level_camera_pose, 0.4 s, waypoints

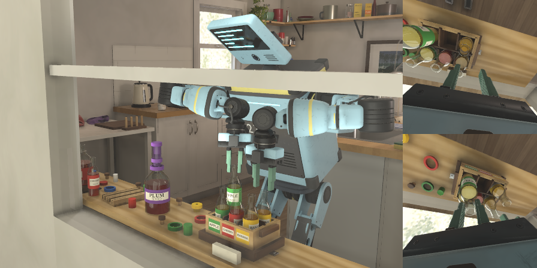R 113 367 1379, -4 98 -21, 97 -1 -24, 24. L 194 382 1252, 0 100 0, 72 0 -70, 44. Base. Camera 599, 0 18 98, 100 0 0
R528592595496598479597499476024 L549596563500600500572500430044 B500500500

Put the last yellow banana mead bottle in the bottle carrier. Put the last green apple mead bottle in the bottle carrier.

R528600595496598480597499476012
